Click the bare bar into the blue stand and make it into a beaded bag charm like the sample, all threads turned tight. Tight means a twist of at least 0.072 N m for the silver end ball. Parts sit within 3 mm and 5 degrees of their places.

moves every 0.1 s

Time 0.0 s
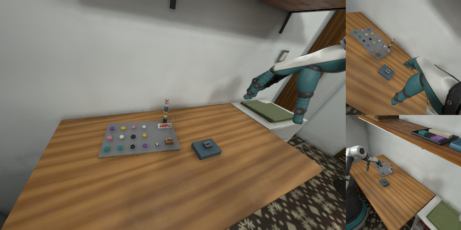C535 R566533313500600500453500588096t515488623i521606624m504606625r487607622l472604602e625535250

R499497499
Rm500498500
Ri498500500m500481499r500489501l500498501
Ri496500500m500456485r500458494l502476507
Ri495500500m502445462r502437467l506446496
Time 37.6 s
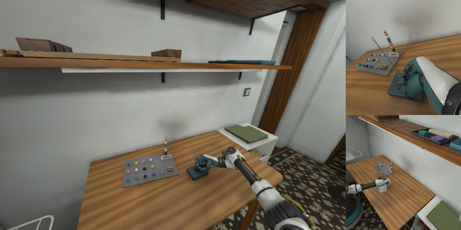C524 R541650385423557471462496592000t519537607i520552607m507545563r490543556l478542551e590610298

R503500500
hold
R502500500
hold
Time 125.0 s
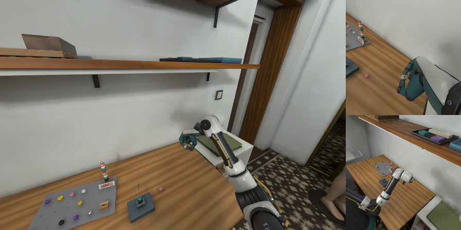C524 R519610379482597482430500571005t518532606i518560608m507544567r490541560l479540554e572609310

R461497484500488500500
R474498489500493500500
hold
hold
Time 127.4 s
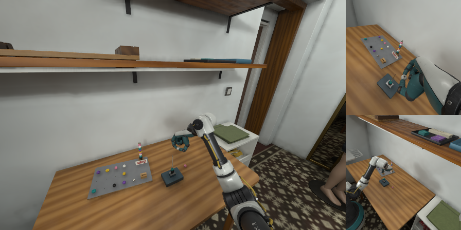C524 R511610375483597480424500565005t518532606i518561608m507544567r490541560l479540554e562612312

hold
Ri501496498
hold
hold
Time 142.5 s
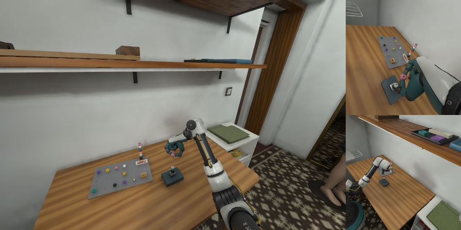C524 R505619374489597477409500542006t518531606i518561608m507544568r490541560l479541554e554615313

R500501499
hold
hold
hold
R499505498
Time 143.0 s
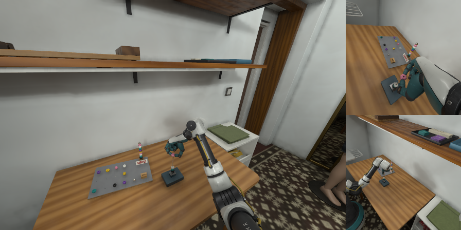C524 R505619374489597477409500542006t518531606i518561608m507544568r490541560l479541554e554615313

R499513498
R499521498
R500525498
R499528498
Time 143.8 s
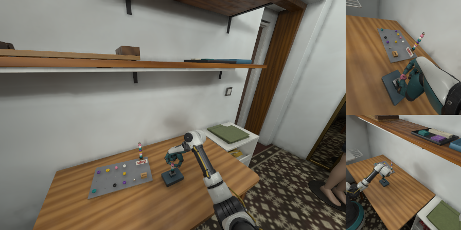C524 R505638374489597477409500542006t517532606i518561608m507544568r490541560l479541554e554622307

hold
hold
hold
Ri500498499
Rt501500500i500499500
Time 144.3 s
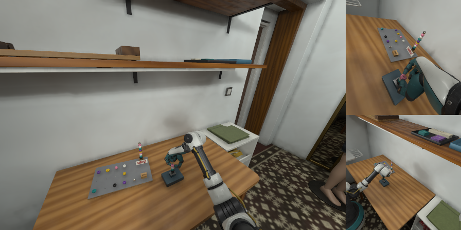C524 R505638374489597477409500542005t517532606i518561608m507544567r490541560l479541554e554622306

Rt500498501i500502500
Rt500495502i500504500
Rt499492501i499509499m500500502r500500502l500500501
Rm500500504r500499503l500499503
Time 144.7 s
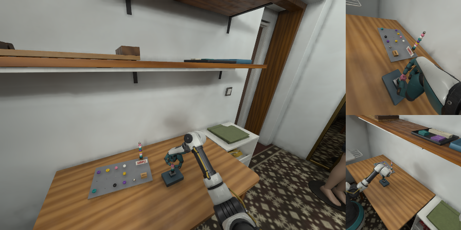C524 R505638374489597477409500542013t517527607i518565608m507544567r490541560l479541554e554622307

Rt500497499i499504500m500500505r500498503l500499504
Rt500500499m500500505r500499503l501499504
R501495499
R503488501r500500502
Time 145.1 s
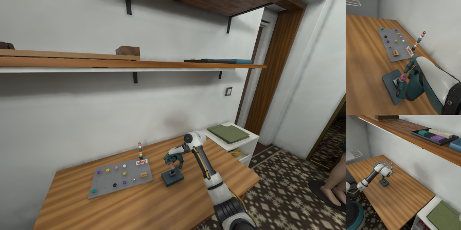C524 R505638374489597477409500542017t517524606i517570608m507543573r490540564l479539559e555622307

R505478502r500500502l500500501
R507467503
R507461503
R505458502
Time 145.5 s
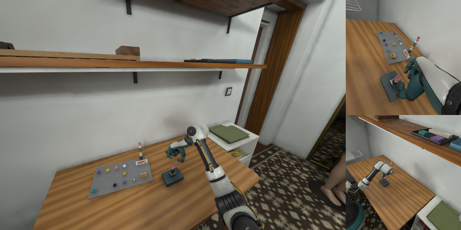C524 R507627375489597477409500542017t517524606i517570608m507543574r490540566l479539560e556617311

R503457501
R503457501
R502466500
R501481499
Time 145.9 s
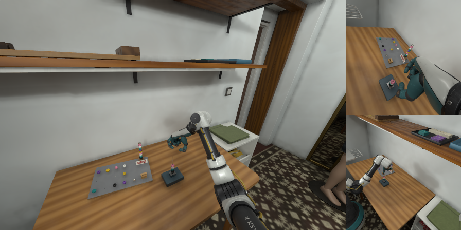C524 R509611376489597477409500542017t517524606i517570608m507543574r490540566l479539560e555609316

hold
hold
hold
B500500503
B500501513
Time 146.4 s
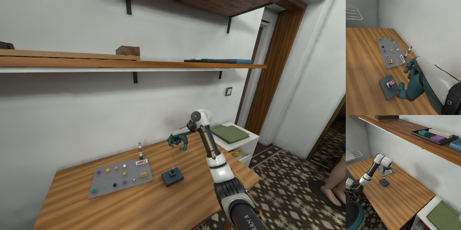C524 R509610376489597477409500542017t517524606i517570608m507543574r490540566l479539560e555608317

B501501526
B501501539
B501502550
B502502560
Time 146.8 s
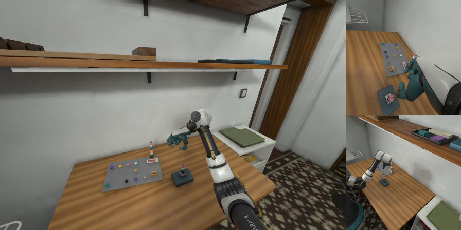C524 R509610376489597477409500542017t517524606i517570608m507543574r490540566l479539560e554608317

B502502568
B502503573
B502503574
B501503574
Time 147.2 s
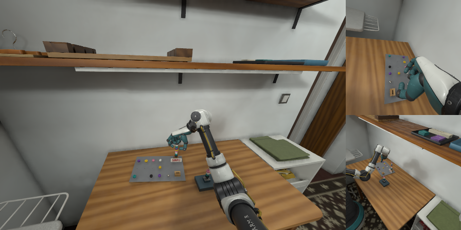C524 R509610376489597477409500542017t517524606i517570608m507543574r490540566l479539560e555608317

B501503571
B502502565
B502502556
B501502546
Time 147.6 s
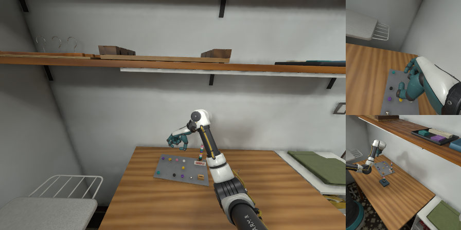C524 R509610376490597477409500542017t517524606i517570608m507543574r490540566l479539560e555608317

B501501534
B500501520
hold
hold
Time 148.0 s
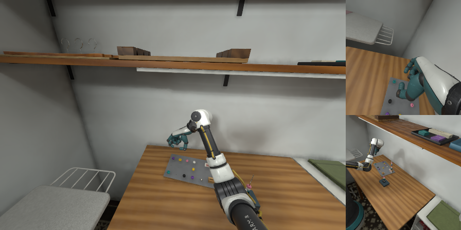C524 R509610376490597477409500542017t517524606i517570608m507543574r490540566l479539560e555608316

hold
hold
hold
hold
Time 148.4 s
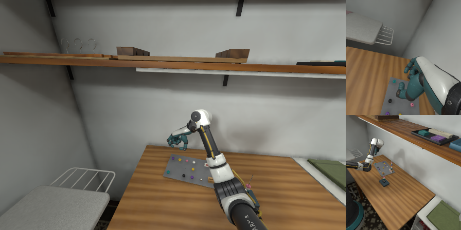C524 R509610376489597477409500542017t517524606i517570608m507543574r490540566l479539560e555608317

hold
R505498519502506498500
R511499540504513496500
R512505549505516495500
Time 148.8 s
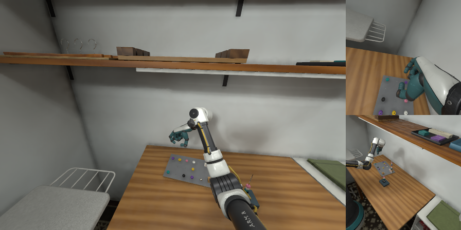C524 R512610388490598481415501552017t517524606i517570608m507543574r490540566l479539560e551606319

R512514546506517495500
R509527535506517495500
R507540524507516494500
R505549516507516494500
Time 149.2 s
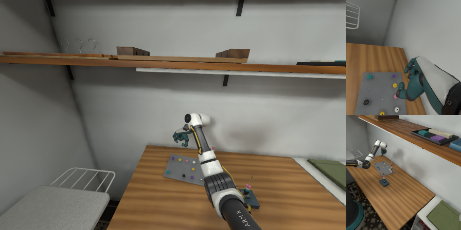C524 R515623402494599491429502570017t517524606i517570608m507543574r490540566l479539560e546606319

R504552512506517495500
R503552511506517495500
R502551510506516495500
R501541506505511496500
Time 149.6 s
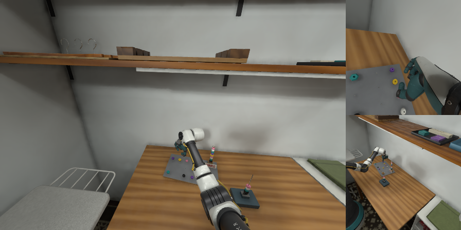C524 R517645407499600499446501584017t517524606i517570608m507543574r490540566l479539560e543616313

R500529502
R500516500501502499500
R500507499
R500501498
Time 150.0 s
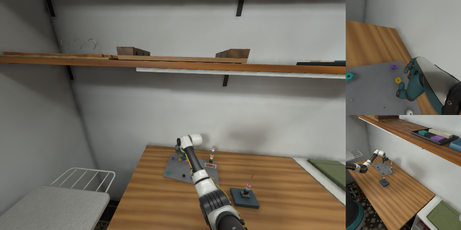C524 R517651408500600500449500586017t517524606i517570608m507543574r490540566l479539560e542619311

hold
hold
hold
R501512499
R502524499
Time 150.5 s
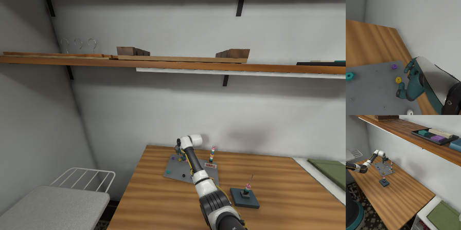C524 R517653408500600500449500586017t517524606i517570608m507543574r490540566l479539560e542619310

R501525498
R500514499
hold
R500502497
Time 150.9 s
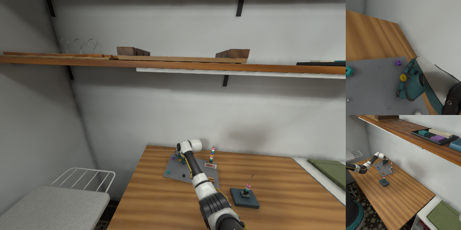C524 R518660408500600500449500586017t517524606i517569607m507543574r490540566l479539560e542620310

hold
hold
Rt500505501i500496501
hold
Ri500496501
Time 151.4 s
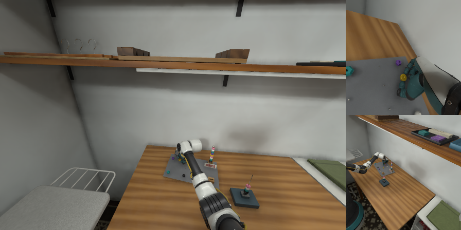C524 R518660408500600500449500586012t517528606i517566607m507543574r490540566l479539560e542620310

R500502498t501503500i501496501
Ri501496501
Rt500497500i500495500
Rt500498500i499500500
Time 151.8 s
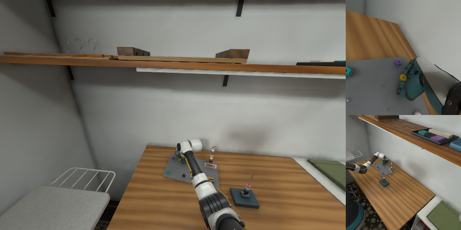C524 R518660408500600500449499586010t517528606i518562607m507543574r490540566l479539560e542620310

Rt500501499i500499499r500501499l500500499
Rt501505499i501497499m500500497r500500497l500500497
Rl501500497
Rt501505499i501496499m500500497r500500497
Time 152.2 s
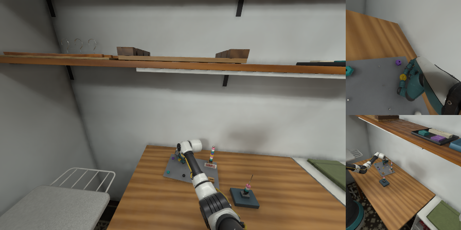C524 R518660408500600500449499586008t518530606i518562607m507544571r490540563l479539557e542620310

Ri500495499m500500497r500500497l501501498
R499499498t500504499m500500497l501500498
R499495498m500500497r500500497l500500498
R500487497m500500497r500500497l500500498
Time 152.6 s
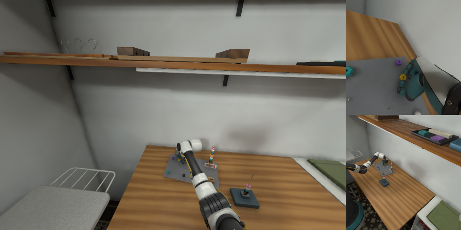C524 R518659408500600500449500586007t518531606i518562608m507544568r490540560l479539555e542620309

R501476497m500500497l500500498
R504465495500498500500t500501499i501497499m500500497r500501498l500501498
R508455492500496500500t500500499m500501499r499502500l500501499
R511450490500495500500m500501501l500501500
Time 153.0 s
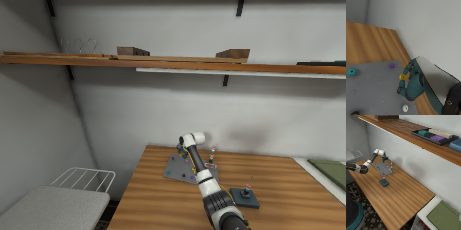C524 R520645406500600500446500584008t518530606i518562608m507544565r490541558l479541552e545619310

R512449488500494500500t500501499
R513449488500493500500t500502499i500496498
R514449487500493500500t500503499m500500499r500501499
R515450486499493500500i501495498m500500498r500501498l500501499
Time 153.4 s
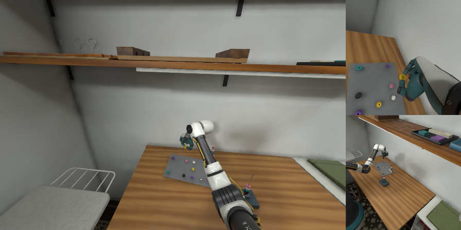C524 R526625401500600501438500579007t518531606i518562607m507545565r490542558l478541553e553614313

R518452484499493500500t500504498
R524460479499493500500m500500498r500501498l500501498
R532473473500493500500t500505498i501494498
R537486469500494500500
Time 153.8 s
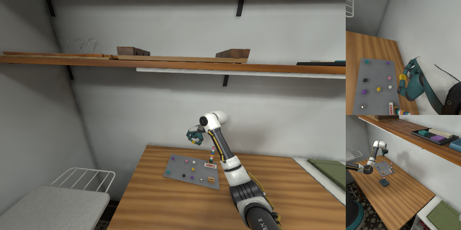C524 R537611392501600501431500572007t518531606i519562608m507545563r490543556l478542551e568608313

R537494469499495501500
R530497473499496501500
R517498483
hold
